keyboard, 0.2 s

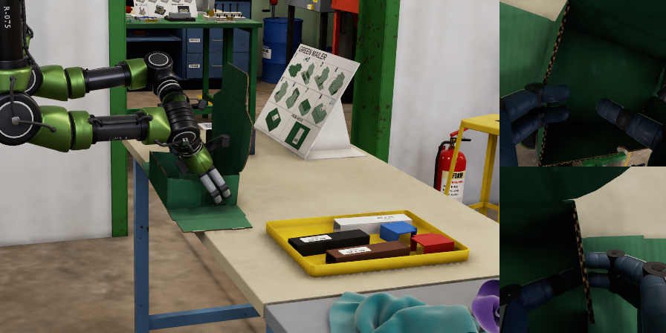R -47 564 1778, 50 85 17, 33 0 -94, 0, tips 0 -4 124, 12 9 131, -12 10 132. L -144 514 1969, 23 93 -27, 39 -35 -85, 26, tips 0 22 129, 12 -21 131, -12 -21 130. Base. Camera 1384, 1 26 96, 100 -3 0

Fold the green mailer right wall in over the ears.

L> d1 f1 s4 z2
